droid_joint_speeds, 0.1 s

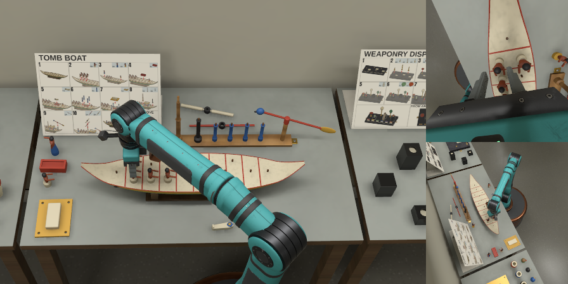R joints -35 -10 104 4 90 133, 445 283 160, -9 2 -100, 98 -15 -10, 42. Camera -588 331 1696, 57 -17 -81, -22 -97 5

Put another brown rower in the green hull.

[0.10, -0.18, 0.06, -0.04, 0.09, -0.09, 0.62]
